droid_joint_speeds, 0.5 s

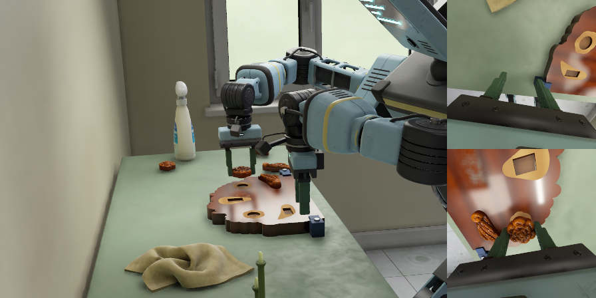R joints -18 109 50 109 100 -82 -40, 472 -413 73, -1 1 -100, 96 -28 -1, 51. L joints 130 7 -85 88 95 -95 59, 492 -37 108, -1 -1 -100, -37 -93 1, 60. Torso joints 279. Base. Camera 1078 1024 568, -35 -90 -27, -93 37 -5

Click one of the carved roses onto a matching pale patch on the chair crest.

[-0.08, 0.00, -0.06, 0.01, -0.07, 0.12, 0.02, 0.63, 0.00, 0.00, 0.00, 0.00, 0.00, 0.00, 0.00, 0.45, 0.000, 0.000, 0.000, 0.000]
